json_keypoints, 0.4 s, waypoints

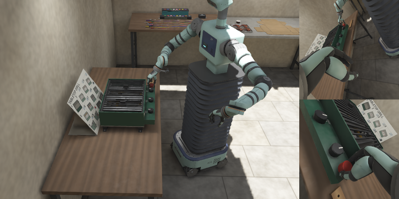R 461 -106 123, -1 1 -100, 99 10 -1, 16, tips 14 20 104, 13 60 105, 6 38 53. L 328 569 258, 0 0 -100, -34 94 0, 26, tips 13 -20 105, 18 -58 105, 4 -59 105. Base. Camera 1024 1418 1176, -27 -76 -59, -94 33 1
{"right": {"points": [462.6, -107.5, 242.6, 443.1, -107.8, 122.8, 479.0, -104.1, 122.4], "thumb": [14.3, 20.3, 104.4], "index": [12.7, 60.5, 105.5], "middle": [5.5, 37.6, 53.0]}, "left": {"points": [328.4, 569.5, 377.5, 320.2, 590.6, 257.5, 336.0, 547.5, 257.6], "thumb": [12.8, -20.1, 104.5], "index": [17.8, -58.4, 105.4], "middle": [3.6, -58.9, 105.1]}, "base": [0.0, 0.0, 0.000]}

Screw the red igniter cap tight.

{"right": {"points": [461.8, -107.4, 243.5, 454.3, -98.9, 123.5, 468.7, -115.6, 123.5], "thumb": [14.6, 32.9, 101.3], "index": [15.1, 41.7, 100.4], "middle": [5.5, 37.6, 52.8]}, "left": {"points": [328.4, 569.3, 377.6, 320.2, 590.6, 257.6, 336.1, 547.4, 257.7], "thumb": [12.3, -19.9, 105.0], "index": [17.8, -57.6, 104.6], "middle": [3.7, -58.9, 105.1]}, "base": [-0.1, -0.1, 0.000]}
